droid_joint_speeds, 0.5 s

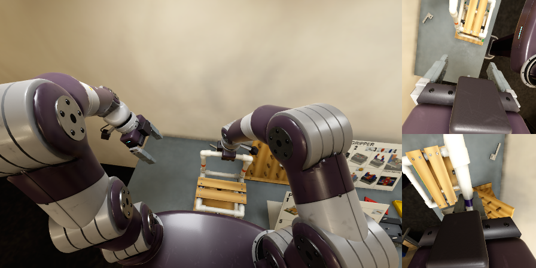R joints -25 3 41 101 -14 24 -51, 406 -52 371, 22 -1 -97, 97 -2 22, 20. L joints 25 1 4 125 -154 -62 54, 318 215 506, 2 -41 -91, -100 -7 1, 94. Torso joints 881. Base. Camera 16 10 991, 62 8 -78, 13 -99 0

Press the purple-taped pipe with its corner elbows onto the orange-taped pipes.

[0.01, 0.00, -0.01, 0.01, 0.03, 0.00, -0.04, 1.00, 0.00, 0.00, 0.00, 0.00, 0.00, 0.00, 0.00, 0.00, 0.000, 0.000, 0.000, 0.000]
